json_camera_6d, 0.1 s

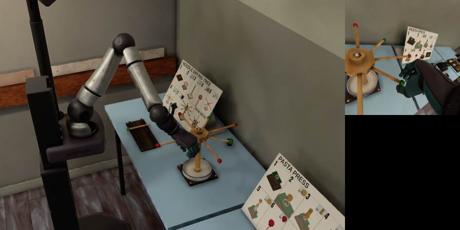R 71 155 1760, 8 71 70, 94 19 -29, 24, tips 14 28 125, 21 66 125, 4 68 125, -12 69 121, -28 66 109. Base. Camera 2115, 0 -83 -55
{"arm": {"position": [0.071, 0.155, 1.760], "rotation": [0.342, -0.675, 0.654, 0.937, 0.189, -0.295], "gripper": 0.024, "thumb": [0.014, 0.028, 0.125], "index": [0.021, 0.066, 0.125], "middle": [0.004, 0.068, 0.125], "ring": [-0.012, 0.069, 0.121], "little": [-0.028, 0.066, 0.109]}, "base": [0.000, 0.000, 0.000]}

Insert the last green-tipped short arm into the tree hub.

{"arm": {"position": [0.044, 0.117, 1.775], "rotation": [0.386, -0.690, 0.613, 0.912, 0.186, -0.365], "gripper": 0.018, "thumb": [0.015, 0.033, 0.124], "index": [0.021, 0.063, 0.126], "middle": [0.004, 0.067, 0.125], "ring": [-0.012, 0.064, 0.121], "little": [-0.028, 0.066, 0.109]}, "base": [0.000, 0.000, 0.000]}
